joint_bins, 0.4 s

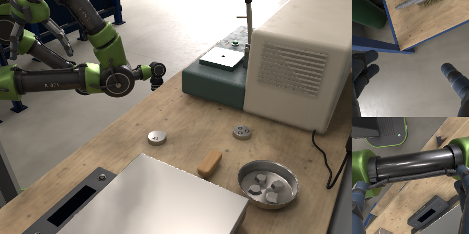R joints -1 78 129 -2 113 1, 268 -214 1179, 0 0 -100, 100 -3 0, 126, tips 0 -75 146, 12 74 147, -12 74 147. L joints 7 34 62 20 -103 3, 729 230 610, 56 -19 -81, -82 -30 -49, 93, tips 0 56 146, 12 -54 147, -12 -54 147. Torso joints 382. Camera 444 -1104 1541, 17 80 -58, 97 -23 -2

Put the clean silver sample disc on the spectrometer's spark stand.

142 127 128 127 126 128 255 128 128 128 128 128 128 128 128 128 149 114 177 206 114 141 149 128 115 128 128 141 129 128 141 129 128
